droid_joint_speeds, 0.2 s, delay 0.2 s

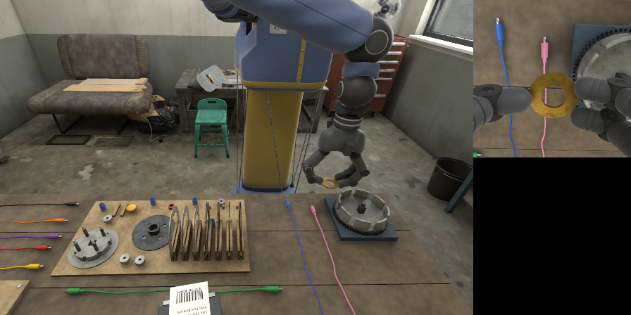R joints 104 13 -113 103 -67 8 88, 701 62 139, 1 0 -100, -1 100 0, 36, tips 0 -30 159, 15 29 160, -15 29 160. Torso joints 732. Base. Camera 1229 -190 579, -82 -1 -57, -2 100 1

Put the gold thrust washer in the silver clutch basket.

[-0.09, -0.32, 0.00, -0.31, 0.06, 0.03, 0.01, 0.86, 0.000, 0.000, 0.000, 0.000, 0.000, 0.000, 0.000, 0.000, 0.000, -0.004, 0.000, 0.000, 0.00]
